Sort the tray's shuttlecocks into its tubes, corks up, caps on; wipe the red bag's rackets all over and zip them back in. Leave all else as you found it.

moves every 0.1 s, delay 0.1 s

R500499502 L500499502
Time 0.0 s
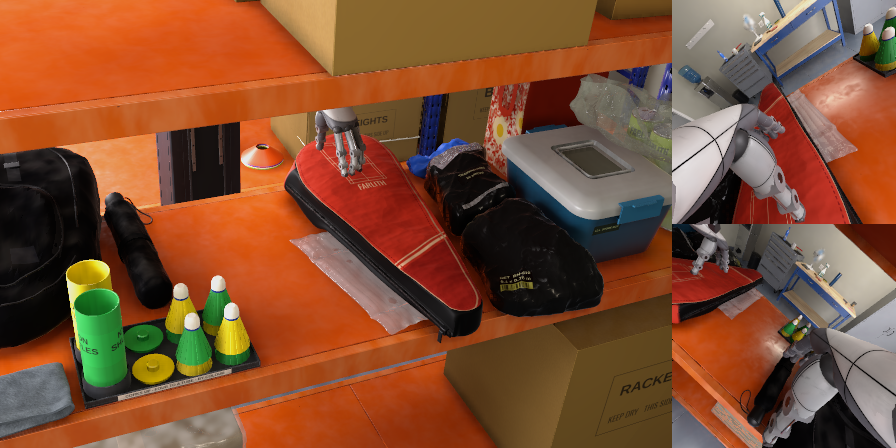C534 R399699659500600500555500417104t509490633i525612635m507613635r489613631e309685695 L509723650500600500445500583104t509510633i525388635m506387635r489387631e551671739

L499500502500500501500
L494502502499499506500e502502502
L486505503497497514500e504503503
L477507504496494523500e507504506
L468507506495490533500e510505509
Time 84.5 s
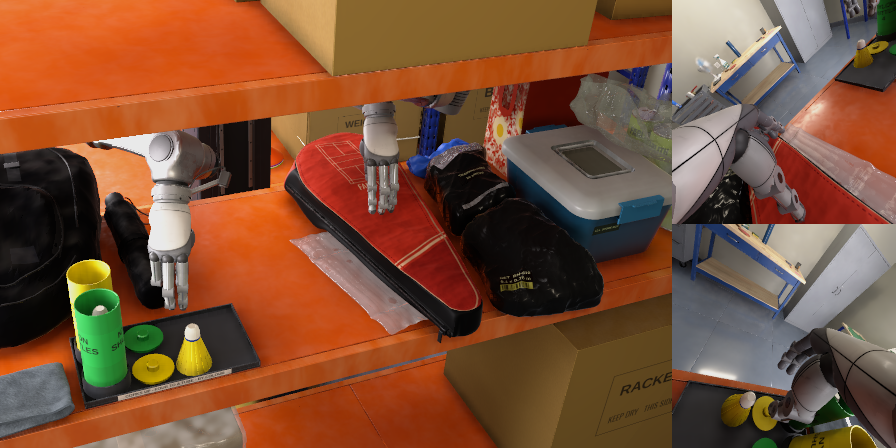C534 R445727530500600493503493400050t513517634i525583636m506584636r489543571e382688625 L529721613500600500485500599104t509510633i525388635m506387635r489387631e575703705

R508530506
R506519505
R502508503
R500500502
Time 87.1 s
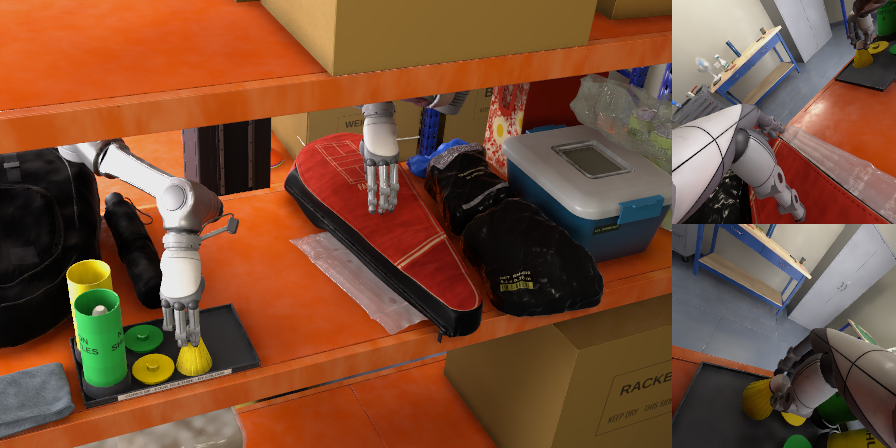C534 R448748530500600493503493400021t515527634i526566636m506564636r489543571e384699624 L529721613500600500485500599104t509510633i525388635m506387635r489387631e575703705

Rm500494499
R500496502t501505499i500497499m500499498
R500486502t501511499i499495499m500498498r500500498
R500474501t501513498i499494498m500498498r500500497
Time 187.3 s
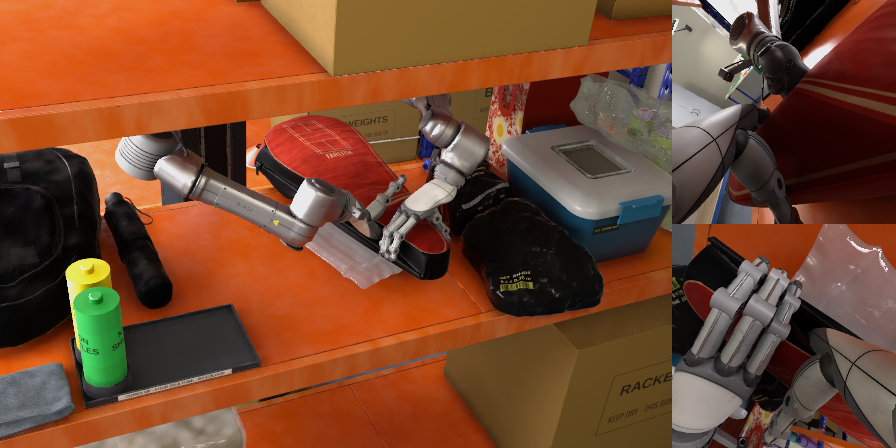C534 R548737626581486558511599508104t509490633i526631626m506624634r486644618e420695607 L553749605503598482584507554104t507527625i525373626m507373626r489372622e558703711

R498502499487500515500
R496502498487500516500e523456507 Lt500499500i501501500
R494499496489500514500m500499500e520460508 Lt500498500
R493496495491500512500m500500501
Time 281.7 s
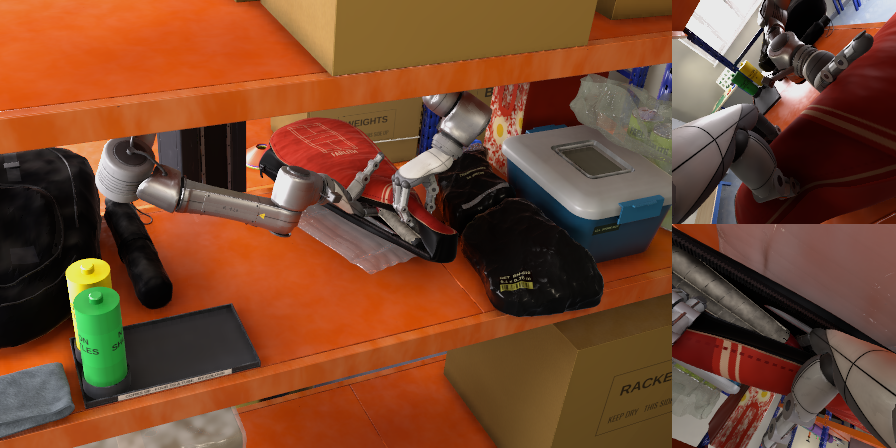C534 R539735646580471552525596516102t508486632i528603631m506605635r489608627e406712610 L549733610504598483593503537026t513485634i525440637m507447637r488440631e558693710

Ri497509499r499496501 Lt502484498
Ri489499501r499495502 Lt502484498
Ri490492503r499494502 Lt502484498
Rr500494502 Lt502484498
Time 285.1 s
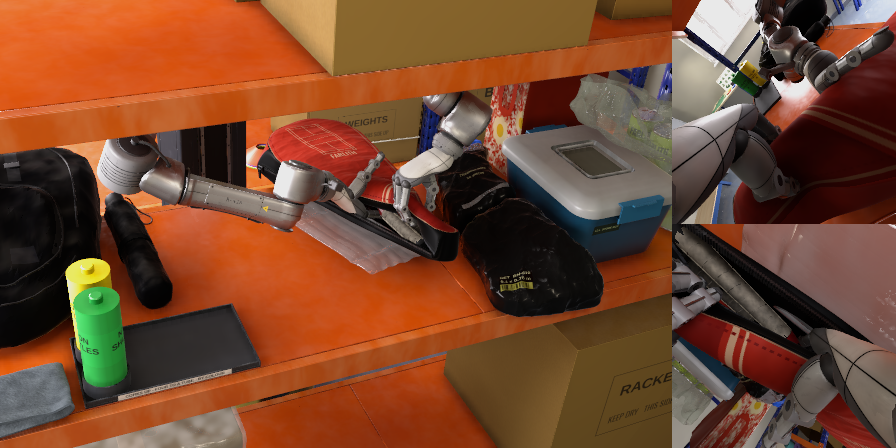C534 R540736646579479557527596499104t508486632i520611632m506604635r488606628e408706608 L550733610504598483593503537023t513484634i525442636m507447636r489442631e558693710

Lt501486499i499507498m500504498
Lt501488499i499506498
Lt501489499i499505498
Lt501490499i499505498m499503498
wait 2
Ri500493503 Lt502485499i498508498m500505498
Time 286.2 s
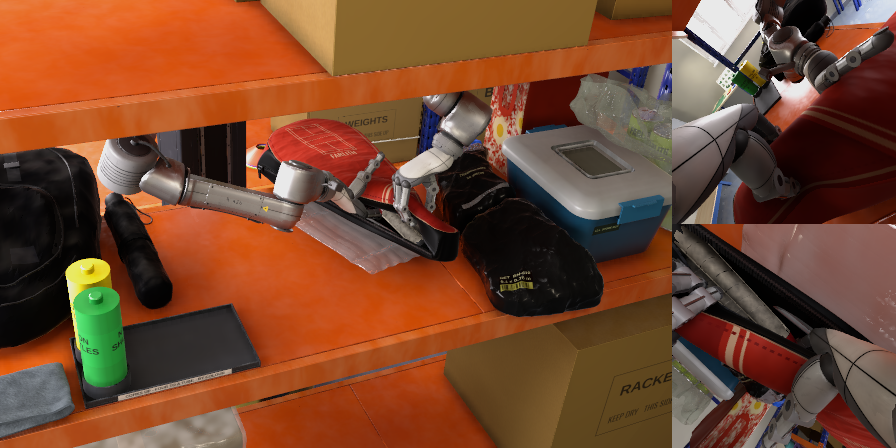C534 R540736646579479558527596499099t508486632i523598635m506604635r488606628e408706608 L550733610504598483593503537025t513485634i526441637m507448636r489442631e558693710

Lt502485498i498508497r500501500
Lt501487499i499507498m499504498
Lt501489499i499507498m500503498
hold
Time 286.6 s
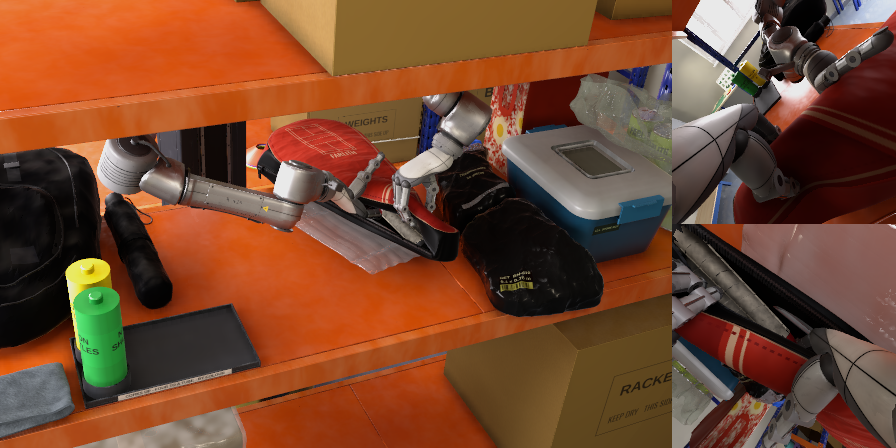C534 R540736646579479558527596499099t508486632i523597635m506604635r488606628e408706608 L550733610504598483593503537026t513486634i525440637m506447637r489442631e558693710

Li499507498
Lt502488499
hold
Ri498506500m500508500r501500503 Lt502486499i498509497
Ri498495502m500512500r501501502 Lt502484499m499505498
Ri498492503r500503502 Lt502482498i498510496m499505497
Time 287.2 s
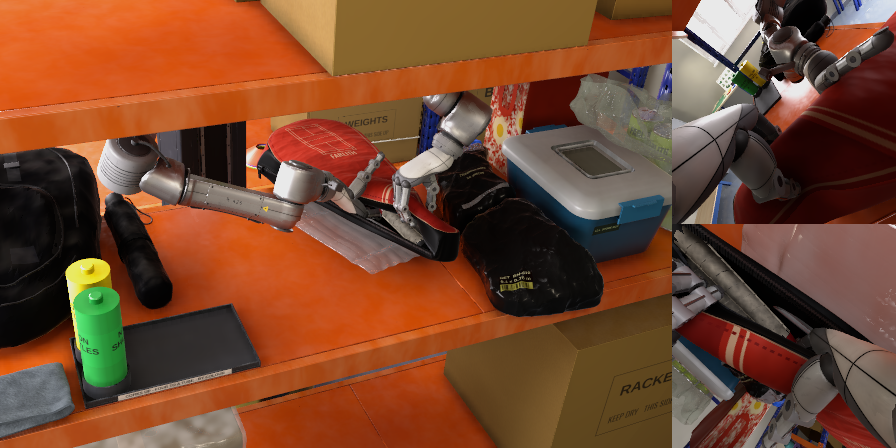C534 R540736646579479558527596499103t508486632i522601635m506608635r488607630e408706608 L550733610504598483593503537028t512487634i525439637m507447637r489442632e558693710

Ri499492503r500506501 Lt502482498i498510497
Ri500492502r500506500 Lt502482498
Ri502500501r500506500 Lt502480498i498510497m500506497r500502499
Ri503508500 Lt502480498
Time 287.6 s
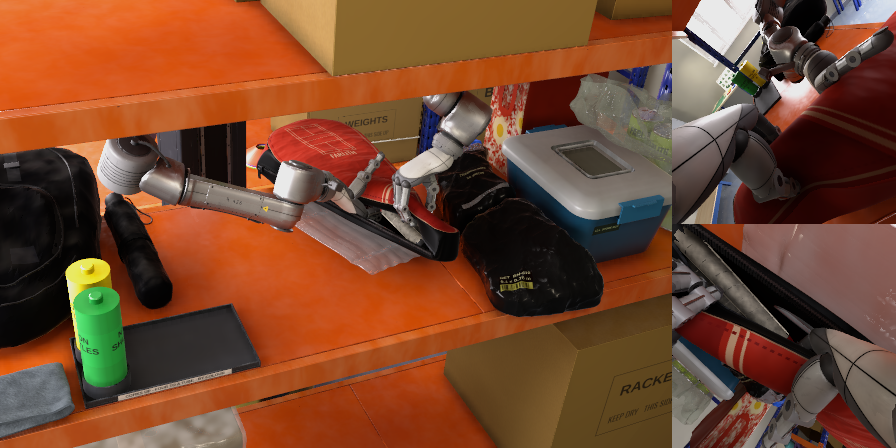C534 R540736646579479558527596499102t508486632i520593638m506615635r488613631e408706608 L550733610504598483593503537026t513486634i525440637m506447636r489442632e558693710

Ri505517497 Lt502481498
Ri505519495 Lt502484498i499510497m499504498
Ri503519493 Lt501487498i499508497r500501500
Ri499514494 Lt501488499i499507497m499503498
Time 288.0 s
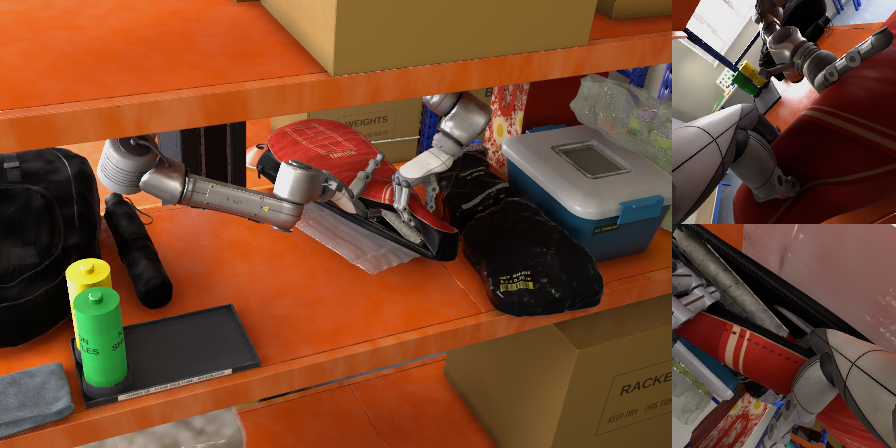C534 R540736646579479558527596499104t508486632i526615634m506615635r488616631e408706608 L550733610504598483593503537025t513485634i525440637m507448636r489442631e558693710

Ri495502499 Lt501489499i499506498
Ri492492503 Lt502486499i499507498
Ri494491504 Lt502482498i499510497m500506497r500502499
Lt502480498i498512496
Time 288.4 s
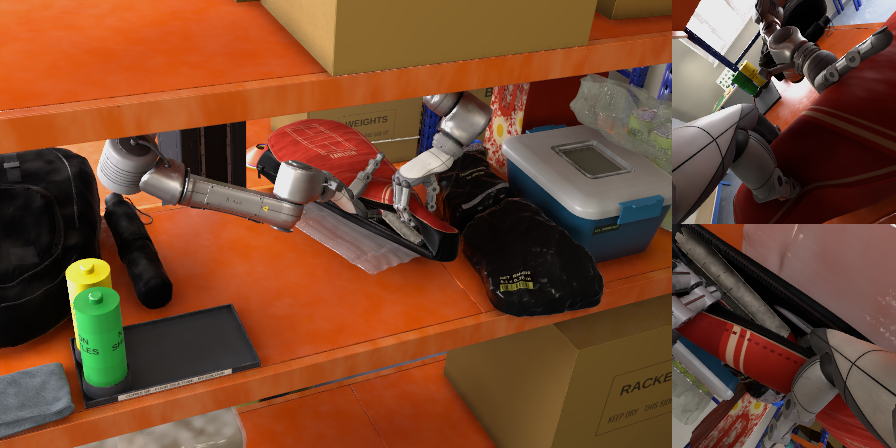C534 R540736646579479558527596499104t508485631i520620631m506615635r488616631e408706608 L550733610504598483593503537027t512486634i525439637m506447636r489442632e558693710

Lt502480498
Lt502482498i498510497
Lt502484498i499508497m499504498
R500500500499500500500 Lt501488499i499507498r500501500
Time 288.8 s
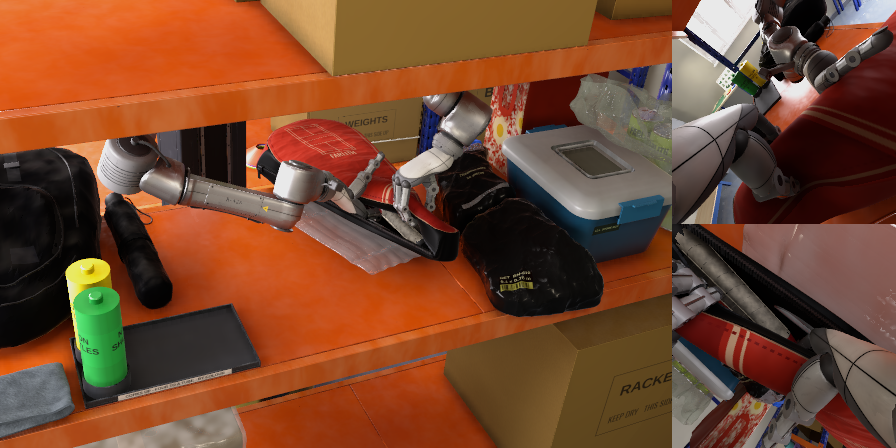C534 R540736646579479557527596499104t508486631i518619632m506615635r488616631e408706608 L550733610504598483593503537024t513485634i525441636m507448636r489443631e558693710

R501499497498502504500 Lt501489499i499506498m499503498
R502497494496504508500 Lt501489499
R503495491495506510500 Lm500503498
R504495490494506511500 Lt502486499i499508498m500504498
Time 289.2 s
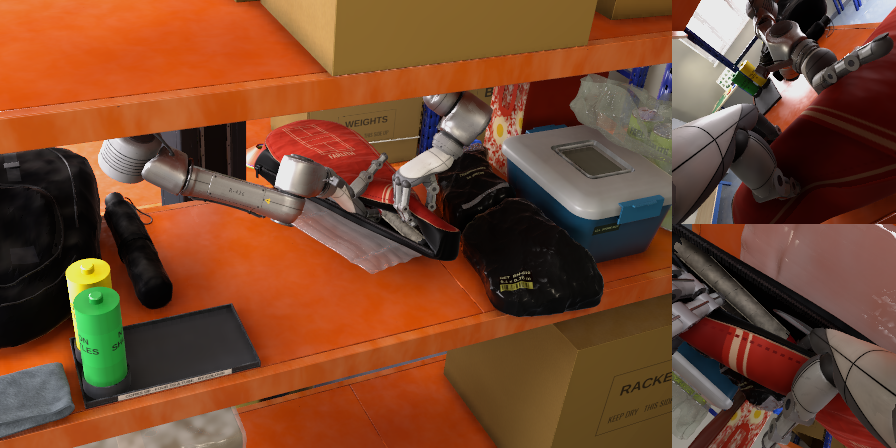C534 R541736644583486554519598495104t508486631i518618632m505615636r488616631e410699607 L550733609504598483593503537027t512486634i525440637m506447636r489443632e558693710

R504495488494505510500 Lt502484498i499509497r500502499
R505495487495504509500 L499499504t502483498m499505497
R505496487495504509500 Lt502484498
R505496487495503508500 Lt502484499m500505498
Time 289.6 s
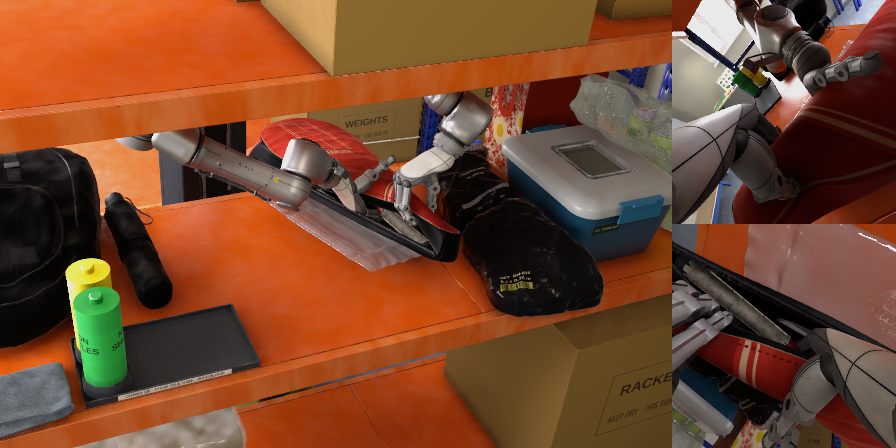C534 R543736639588500547505599489104t508486631i518618632m505615636r488616631e416681607 L550733609504598483593503537025t513486634i525443636m506447636r489444631e558692710

R505496488495502507500 Lt502482498m500505498
R506496487496501507500e515478505 Lt502480498i498507498
R506496487496501506500 Lt502481498
R505496488496502506500 Lt502484498i499505498
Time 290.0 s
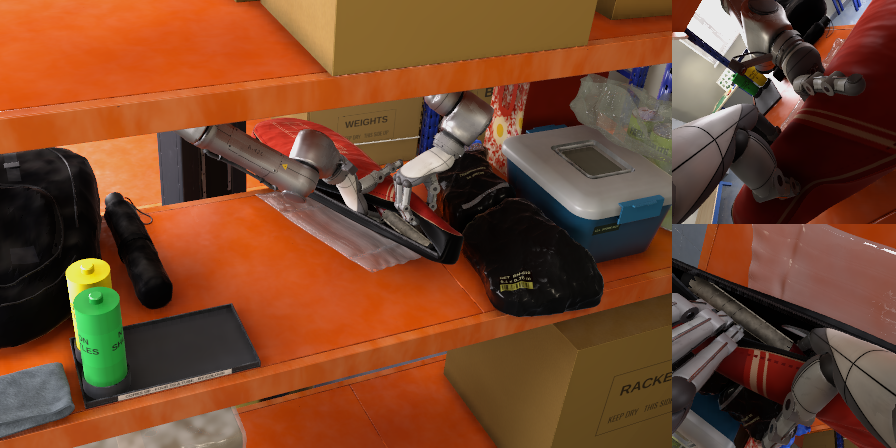C534 R544736635589511543495599486104t508485631i517618632m505615636r488616631e422669608 L550733609504598483593503537023t513485634i525444636m507448636r489444631e558692710

R504496492496501504500 Lt501487498i500504498m500503498
Lt501489499i500503499r500499500
Lt501489499i500502499m500502499
hold
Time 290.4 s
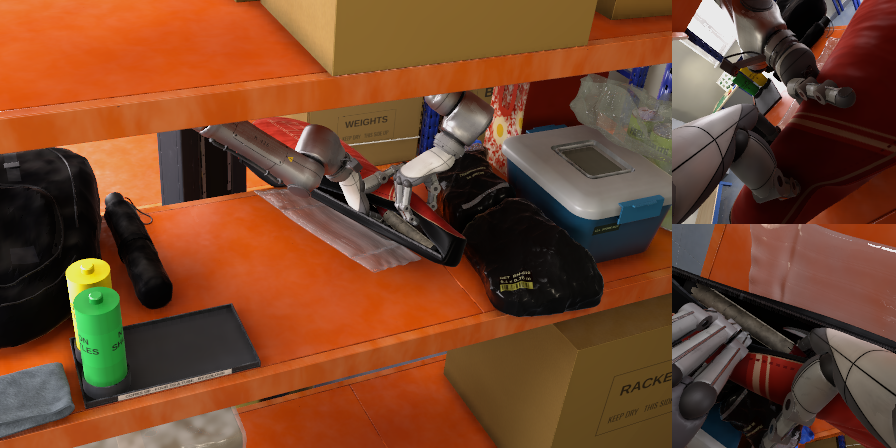C534 R545736632590516541490598484104t508485631i517618632m505615636r488616631e425664610 L550733609504598483593503537025t512487634i525443636m507448636r489444631e558692710

R500499499i499497501 Li499504499
Ri498496501
Ri497495501 Lt502485499i499506498m499505497
Ri496495501 Lt502485499
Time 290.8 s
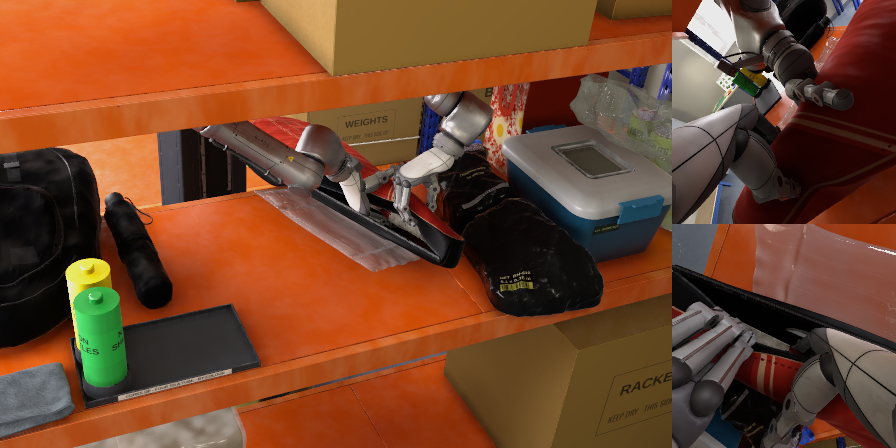C534 R545735632590516541490598483104t508485631i517616633m505615636r488616631e426663610 L550733609503598483593503537028t512487634i525441637m507446637r489442631e558693710

Ri496495501 Lt502486499
Ri496495502 Lt502485499
Ri496494502 Lt502483498i499507498
Ri496494502 Lt502481498m500506497
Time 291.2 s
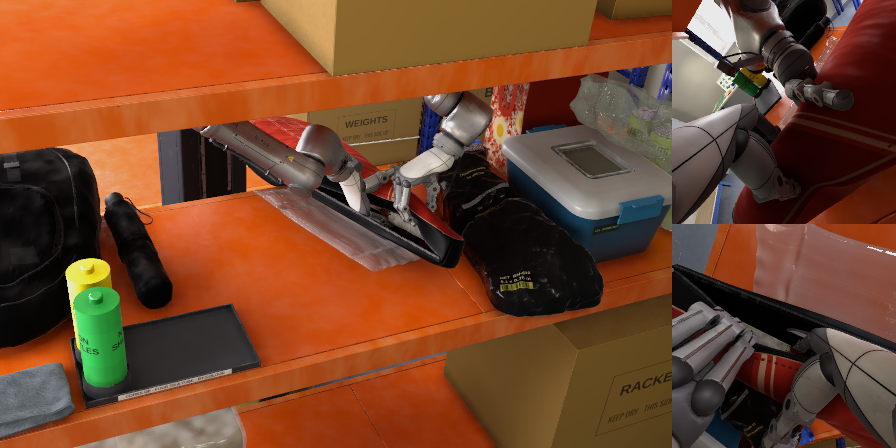C534 R545735632590516542490598483104t508485631i515614633m504614636r488616631e426663610 L550733609503598483593503537027t512487634i525442636m507446637r489442631e558693710

Ri497493502 Lt502481498
Lt502482498
Ri497495501 Lt502483498
Lt502484499i499506498m499505498
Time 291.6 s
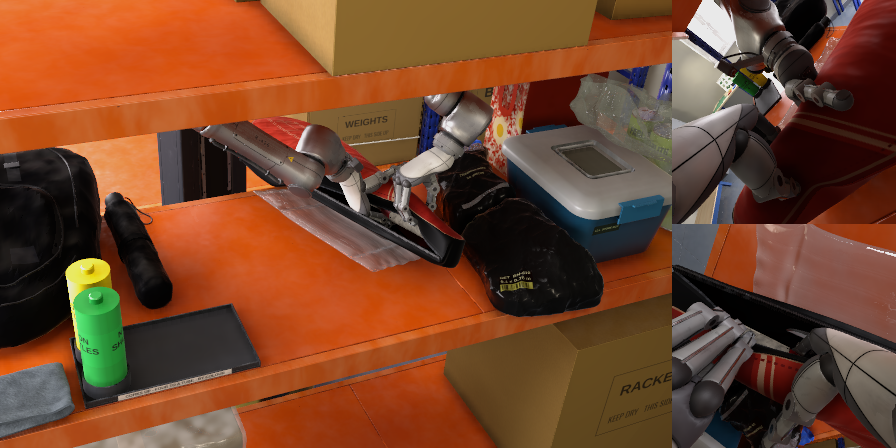C534 R545735632589516542490598483104t508485631i515612634m504614636r488616631e426664610 L550733609503598483593503537026t512487634i525442636m507447636r489442631e558693710

Lt502485499m499504498
Lt502486499i499505498
Lt502486499
Lt502487499
Lt502486499
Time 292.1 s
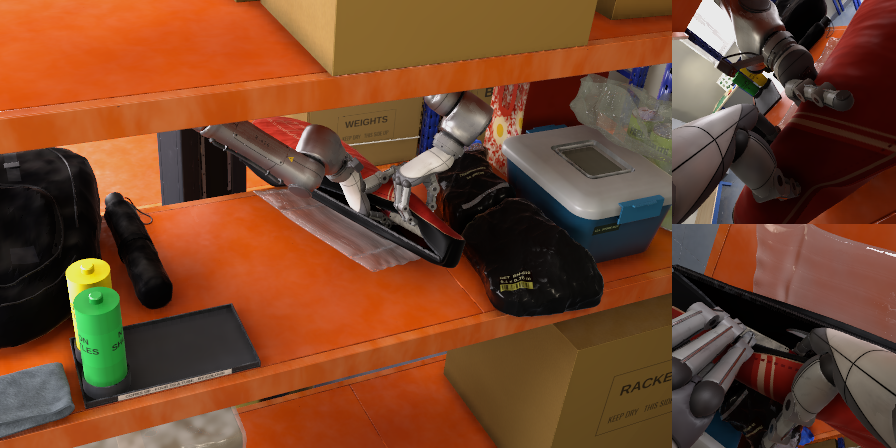C534 R545735632589516542490598483104t508485631i515611635m503614636r488616631e426664610 L550733610503598483593503537027t512487635i525442636m507447637r489442631e558693710

Lt502485499
Lt502484499
Lt502484499
Lt502484499
Lt502485499
Lt502486499
Lt502486499
Lt502487499i499505499
Lt502487499i499504499
Lm499504498
Lt502487499
hold
Lt502485499i500506498
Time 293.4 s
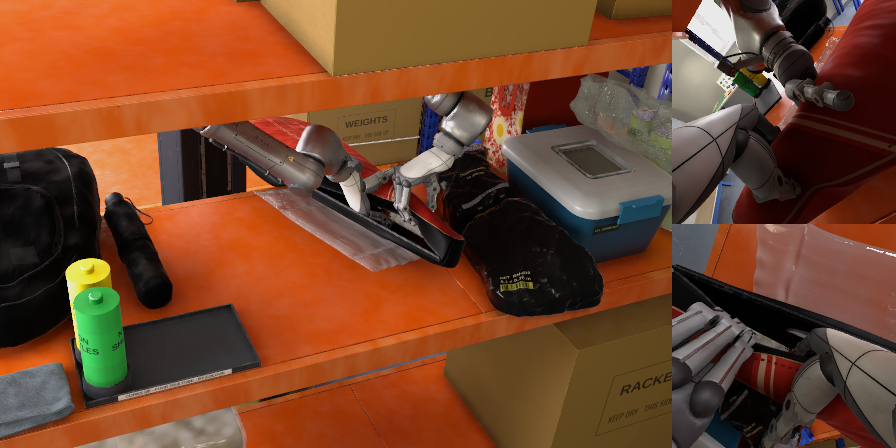C534 R545735632589516542490598483104t508486631i515610635m503614636r488616631e426664610 L550733610503598483593503537028t512488635i525442636m506446637r489442631e558693710

Lt502483499i499507498m500505498
Lt502483498
Lt502483498
Lt502484499
Lt502486499i500506498
Lt502486499
Lt502486499
Lt502486499i499505498
Lt502486499
hold
Lt502484498i499506498
Lt502484498
Lt502483498
Lt502482498i499507498m499505497
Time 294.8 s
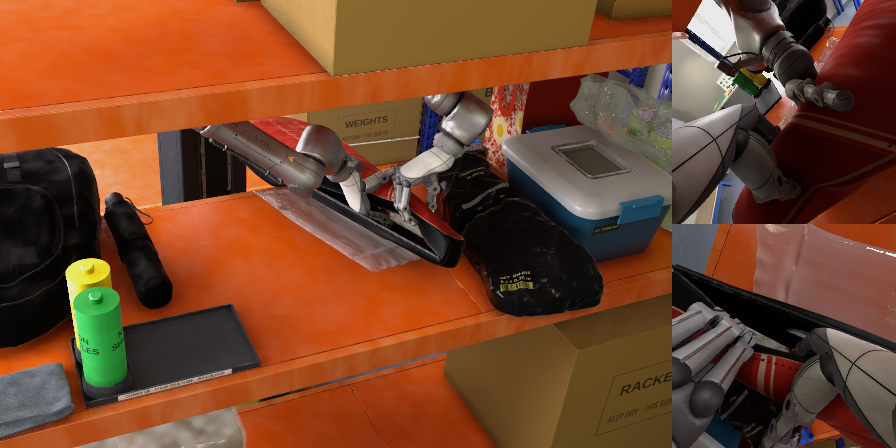C534 R545735632589516542490598483104t508485631i515610635m503614636r488616631e426663610 L550733610503598483593503537027t512487634i525442636m507447637r489442631e558693710

Lt502480498i498508497m499506497
Lt502480498
Lt502481498
Lt502482498
Lt502483498i499506498
Lt502483498
Lt502483498
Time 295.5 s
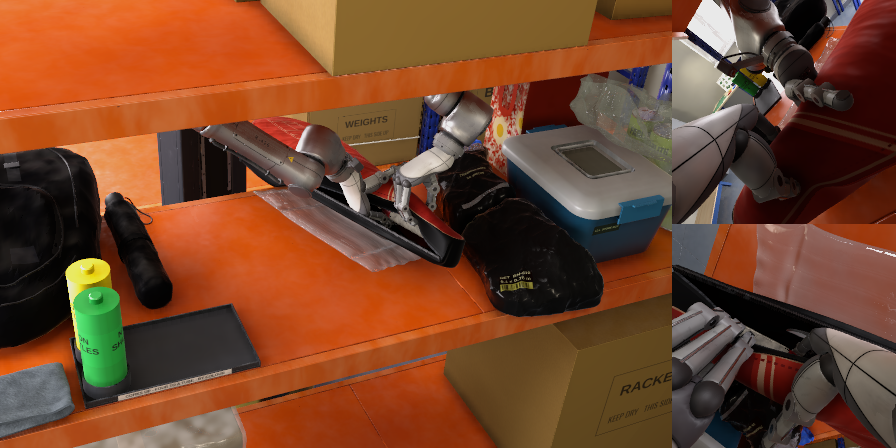C534 R545735632589516542490598483104t508485631i515610635m503614636r488616631e426664610 L550733610503598483593503537025t512486634i524443636m506447636r489442631e558693710

Lt502483498
Lt502484498m500505497
Lt502484498
Lt502484498
Lt502482499
Lt502482499
Lt502482499
Lt502484498i499506498m499504498
Lt502487498i500505498
Lt502488499i500504499
